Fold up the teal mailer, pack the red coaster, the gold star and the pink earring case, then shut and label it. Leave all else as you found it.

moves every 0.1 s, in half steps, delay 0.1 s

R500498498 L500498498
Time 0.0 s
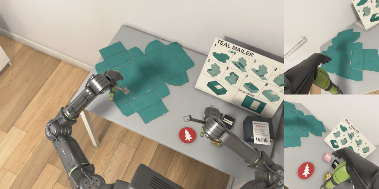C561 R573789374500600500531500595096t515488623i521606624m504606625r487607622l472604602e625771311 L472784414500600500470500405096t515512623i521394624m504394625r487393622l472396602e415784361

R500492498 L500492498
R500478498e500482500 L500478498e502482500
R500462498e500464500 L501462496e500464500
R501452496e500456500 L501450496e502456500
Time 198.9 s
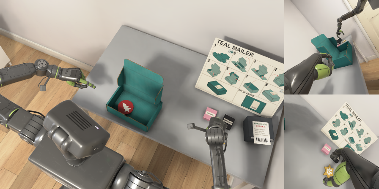C561 R585807370504600498543500590068t515506625i524588625m506588625r490540566l478539559e572773274 L431806429547588497412547506000t533422595i529390622m505460564r490462559l478463555e334749390

R560546499500522500500
R527566500500510498500
R506548499
hold
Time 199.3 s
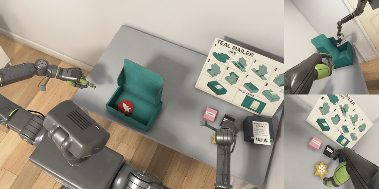C561 R599817370503600497558501581068t515506625i524588625m506588625r490540566l478539559e571778277 L431806429547588497412547506000t533422595i529390622m505460564r490462559l478463555e334749390

hold
hold
hold
hold
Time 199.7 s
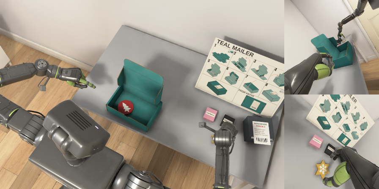C561 R599819370504600497558500581068t515506625i524588625m506588625r490540566l478539559e571779277 L431806429547588497412547506000t533422595i529390622m505460564r490462559l478463555e334749390

hold
R498498500
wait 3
R500524500
R500548498
R500550498
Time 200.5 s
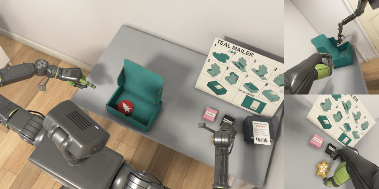C561 R599824370504600497558500581068t515506625i524588625m506588625r490540566l478539559e570781277 L431806429547588497412547506000t533422595i529390622m505460564r490462559l478463555e334749390

R500540498
R500532500
R500526498
R498514498
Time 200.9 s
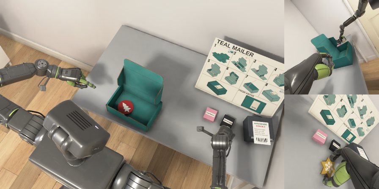C561 R599832370504600497558500581068t515506625i524588625m506588625r490540566l478539559e569783277 L431806429547588497412547506000t533422595i529390622m505460564r490462559l478463555e334749390

hold
hold
hold
R500502500t500504500i500494500m500495500
R500500500
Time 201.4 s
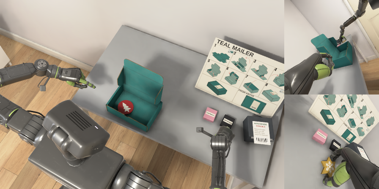C561 R599832370505600498558499581068t515505625i524589625m506588625r490540566l478539559e569783276 L431806429547588497412547506000t533422595i529390622m505460564r490462559l478463555e334749390

Rt500504500m500495500
Rt500504500i500494500m500495500
Rt500504500i500494500m500495500
Rt500504500m500495500
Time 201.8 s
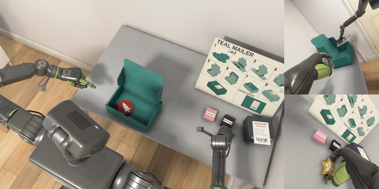C561 R599832371505600497558500581057t515510625i524584625m506581625r490540566l478539559e569784277 L431806429547588497412547506000t533422595i529390622m505460564r490462559l478463555e334749390

Rt500504500i500495500m500495500
Rt500504500i500495500m500495500
Rt500499500i500495500m501500500
Ri500495500m500501500
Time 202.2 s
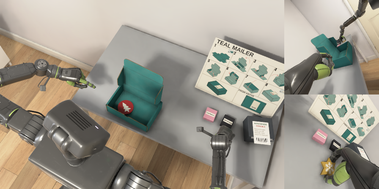C561 R599832371505600497558500581050t515513625i524580625m506577625r490540566l478539559e569784277 L431806429547588497412547506000t533422595i529390622m505460564r490462559l478463555e334749390

Ri500495500
Ri500495500
Rt500501500i500500501
Rt500506500i500498500m500497500r500500499
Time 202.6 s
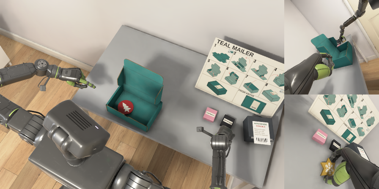C561 R599832371505600497558499581051t515512625i524577626m506578625r490540566l478539559e569784277 L431806429547588497412547506000t533422595i529390622m505460564r490462559l478463555e334749390

Rt500510499i500496499m500495499r500500497l501500498
Rt500513499i499494499m500494499
R498500498r500500497l501501497
R498488498i499493499m500493498r500500497
R500470498r500500497l500500498
R502440500t501511498r500500497l500500498
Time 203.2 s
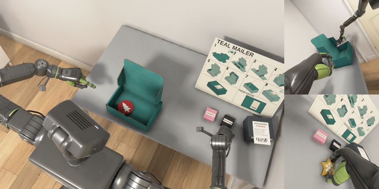C561 R599831370504600497558500581047t515515625i523577625m506577625r490540562l479540556e569783276 L431806429547588497412547506000t533422595i529390622m505460564r490462559l478463555e334749390

R498414500t501512498r500500497l500500498
R486402499500494500500
R471406500500488500500r500501497l500501498
R442432501500480500500
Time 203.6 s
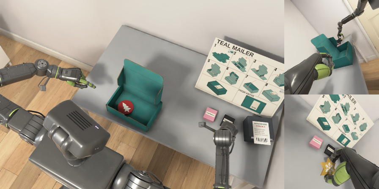C561 R598815370504600497557500582047t515515624i523576625m507576625r491540559l479540554e571777276 L431806429547588497412547506000t533422595i529390622m505460564r490462559l478463555e334749390

R416462501500470500500
R403484500500464502500i500494500r499501499l500501499
R402496500500464502500
R401500502500464502500
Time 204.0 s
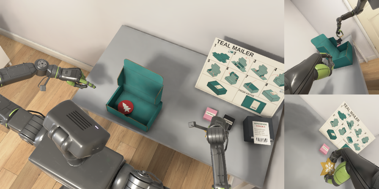C561 R581805371505600498539500592047t515515624i523576625m507576625r490541557l478541552e572773275 L431806429547588497412547506000t533422595i529390622m505460564r490462559l478463555e334749390

R401500502500464502500m499494499r500501499l500500499
R401500502500464502500
R403500500502464500500
R403500502502464500500
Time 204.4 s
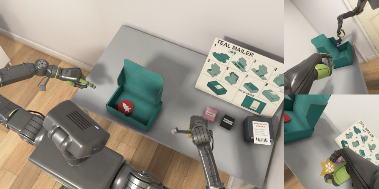C561 R560805371506600499512500599047t515515624i523576626m506576625r490542556l478542551e572775276 L431806429547588497412547506000t533422595i529390622m505460564r490462559l478463555e334749390

R401498502500464502500
R398498505500464502500
R399500512500466502500
R399498522500472502500
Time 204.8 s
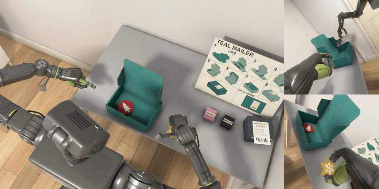C561 R538806372506600501485500599047t515514624i523576626m506576625r490542556l478542551e571782284 L431806429547588497412547506000t533422595i529390622m505460564r490462559l478463555e334749390

R399498530500476500500
R403500537500480500500
R409500547500484500500
R417502559
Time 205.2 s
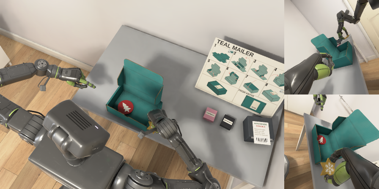C561 R515806379505600501466500594047t515514624i523576626m506576625r490542556l478542551e567793306 L431807429547588497412547506000t533422595i529390622m505460564r490462559l478463555e334749390

R425504569502498502500
R442506575502504502500
R463510574502510500500
R494530552502512500500
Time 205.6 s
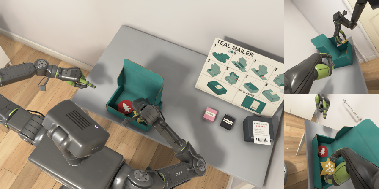C561 R499807394505600501464501593047t515514624i523576626m506576625r490542556l478542551e556798329 L431807429547588497412547506000t533422595i529390622m505460564r490462559l478463555e334749390

R520546527502514500500
R523534507
R511512498502504500500
hold
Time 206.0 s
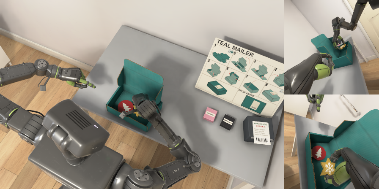C561 R500814402505600501471500596047t515514624i523576626m506576625r490542556l478542551e553801330 L431807429547588497412547506000t533422595i529390622m505460564r490462559l478463555e334749390

hold
R500528498
R500558498
R503564497
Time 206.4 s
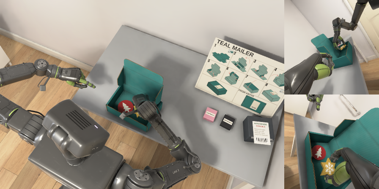C561 R500817402505600502472500596047t515514624i523576626m506576625r490542556l478542551e553802329 L430807429547588497412547506000t533422595i529390622m505460564r490462559l478463555e334749390

R503550497
R500540498
R500528498
R500516498
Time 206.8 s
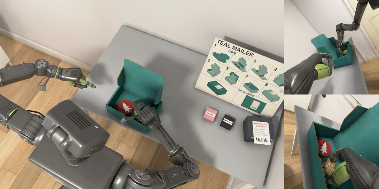C561 R500829402505600502472500596047t515514624i523576626m506576625r490542556l478542551e552806323 L431807429547588497412547506000t533422595i529390622m505460564r490462559l478463555e334749390

R500504498
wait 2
Rt500506500i500498500m500497500
Rt500501500i500501500m500499500
Rt500498500i500502500m500502500
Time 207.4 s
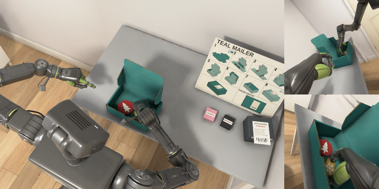C561 R500831402505600502472499596048t515513624i523575626m506576625r490542556l478542551e551807322 L431807429547588497412547506000t533422595i529390622m505460564r490462559l478463555e334749390

Rt500496500i500505500m500504500
Rt500496500i500506500m500505500
hold
Rt500499500i500505500
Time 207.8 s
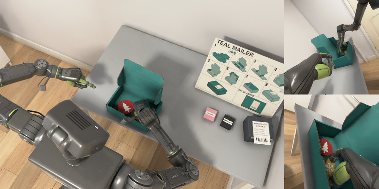C561 R500831402505600502472499596055t515509624i523578625m506580625r490542556l478542551e551807322 L431807429547588497412547506000t533422595i529390622m505460564r490462559l478463555e334749390

Ri500504500
Ri500504501
Ri500504501
hold
Ri501505500
hold
R502494498
R500478498
R500458498t500501500m500501500r500499502l500499501
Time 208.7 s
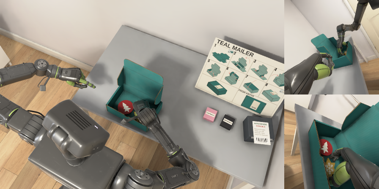C561 R500831402505600502472500596059t515509624i524584626m506581625r490542556l478542551e551807322 L431807429547588497412547506000t533422595i529390622m505460564r490462559l478463555e334749390

R500442498i500499500r500498506l501497503
R500430498m500501500r500500505l501498505
R500426498t500501500i500498500m500501500r500499503
R500442498r500500502l500500502
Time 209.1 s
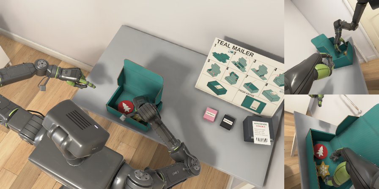C561 R500818402505600502472500596059t515510624i524584626m506582625r490541561l479539555e552803328 L431807429547588497412547506000t533422595i529390622m505460564r490462559l478463555e334749390

R500472498r500500502l500500502
Rr500500502
Rr500500502
Rr500500502l500500502
Rr500500502
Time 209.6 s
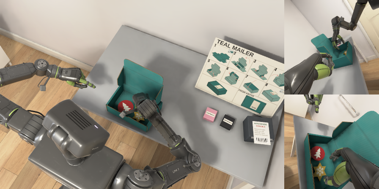C561 R500812402505600502472500596058t515510624i524583626m506583625r490541564l478539557e553800331 L431807429547588497412547506000t533422595i529390622m505460564r490462559l478463555e334749390

Rr500500502
R501500496l501500501
hold
R503498497
hold
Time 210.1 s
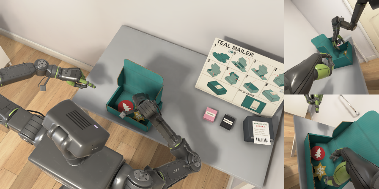C561 R500812402505600502472500596058t515510624i524583626m506583625r490541566l479539559e553800331 L431807429547588497412547506000t533422595i529390622m505460564r490462559l478463555e334749390

hold
R483480478500490500500t500494500i500506500m500506500
R473462457500480500500t500485500i500515500m500516500
R506468440500484500500
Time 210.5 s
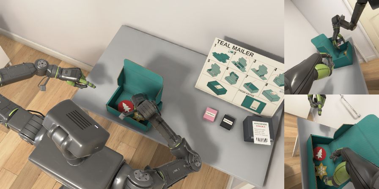C561 R498810399505600502467500594064t515507625i524586626m506586625r490541566l479539559e553800332 L431807429547588497412547506000t533422595i529390622m505460564r490462559l478463555e334749390

R547484429
R569492423
R576494427500504500500
R584496439498510500500
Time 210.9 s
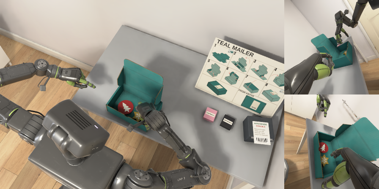C561 R507806384505600502463500593088t515495624i524598626m506599625r490541566l479539559e561797319 L431806429547588497412547506000t533422595i529390622m505460564r490462559l478463555e334749390

R588498455498514500500
R594500466500518500500
R598500477500522500500
R599500498498526500500
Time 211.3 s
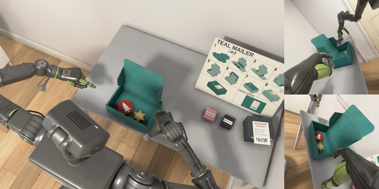C561 R527806375505600502474500597088t515495624i524598626m506599625r490541566l479539559e569789295 L431807429547588497412547506000t533422595i529390622m505460564r490462559l478463555e334749390

R598500520498528500500
R594500538500530500500
R590500545500530500500
R589500549500528498500
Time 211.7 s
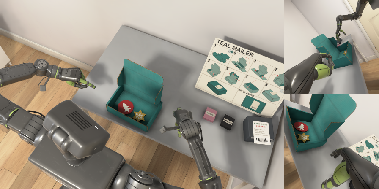C561 R548806380504600500495500600088t515495624i524598626m506599625r490541566l479539559e571784288 L431806429547588497412547506000t533422595i529390622m505460564r490462559l478463555e334749390

R587500549500528498500
R588500547500530498500
R590498547500530498500
R587498549500530498500
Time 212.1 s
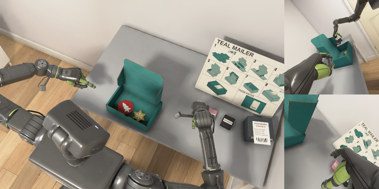C561 R568806390504600499518501598088t515495624i524598626m506599625r490541566l479539559e571786296 L431806429547588497412547506000t533422595i529390622m505460564r490462559l478463555e334749390

R585502548500530498500
R584508546500528498500
R577520542500526498500
R549544528501516496500
